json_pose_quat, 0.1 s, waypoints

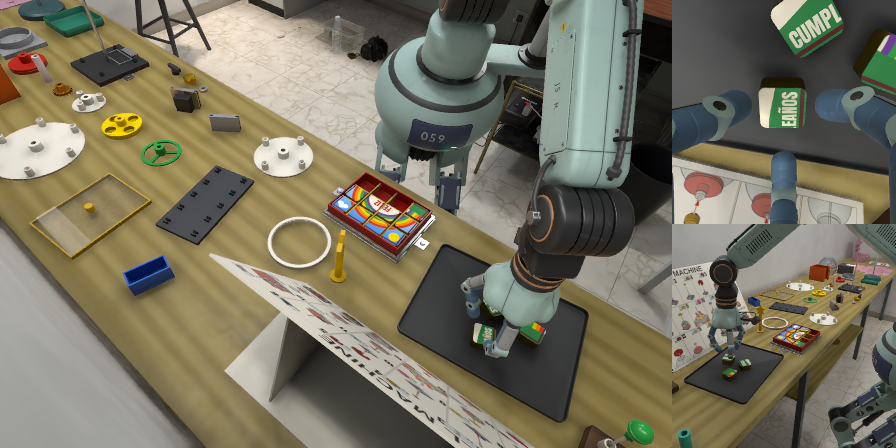R 566 32 55, 0 1 -100, 67 74 1, 45, tips 0 -31 146, 26 15 146, -26 15 147. Base. Camera 850 -203 609, -63 -3 -78, -10 99 4
{"arm": {"position": [0.566, 0.032, 0.055], "rotation": [0.001, -0.359, -0.933, -0.003], "gripper": 0.045, "thumb": [0.000, -0.031, 0.146], "index": [0.026, 0.015, 0.146], "middle": [-0.026, 0.015, 0.147]}, "base": [0.000, 0.000, 0.000]}

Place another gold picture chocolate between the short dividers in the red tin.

{"arm": {"position": [0.565, 0.032, 0.051], "rotation": [-0.002, -0.365, -0.931, 0.000], "index": [0.027, 0.015, 0.146], "middle": [-0.027, 0.015, 0.146]}}
